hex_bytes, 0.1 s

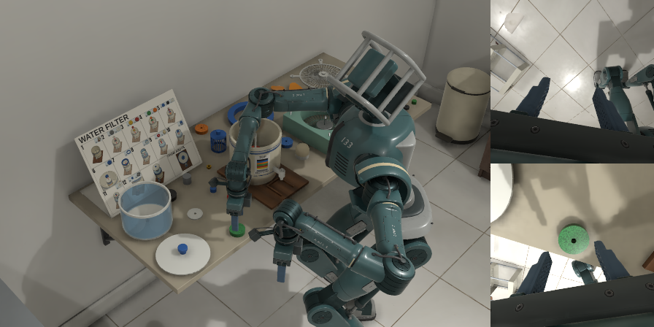R -18 1516 1510, 1 100 -1, 21 1 98, 64. L 112 1371 1179, -1 100 0, 21 0 98, 64. Base. Camera 2297, 0 64 76, 100 0 0

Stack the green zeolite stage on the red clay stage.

80780A83C8008008006AC8008008008008008006A1800800800
